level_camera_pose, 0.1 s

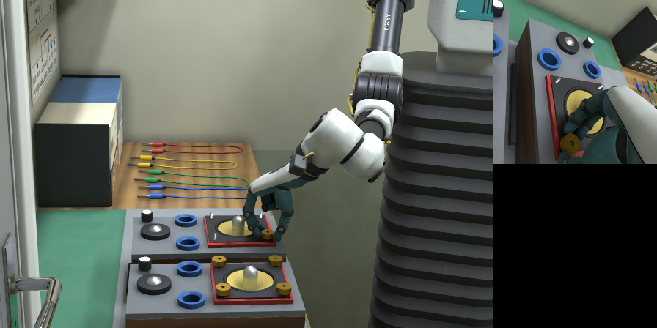R 61 567 1237, 0 100 0, -88 0 47, 21, tips 15 28 124, 24 64 125, 6 65 124, -10 40 58, -22 40 53. Base. Camera 697, 1 34 94, 100 -4 0
R515642559500600500412500547021t500500500i500500500m500500500r500500500l500500500 B500500500

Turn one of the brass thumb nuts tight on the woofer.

R515642559500600500412500547023t500499500i500502500l501500500
